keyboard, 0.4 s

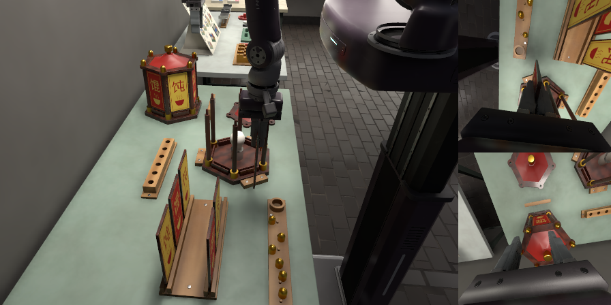R -107 327 1179, -1 100 0, -9 0 -100, 55. L 76 458 677, -1 100 0, -100 -1 9, 9. Base. Camera 646, 1 59 81, 100 -1 0

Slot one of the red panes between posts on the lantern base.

L> d62 f3 w68 x3
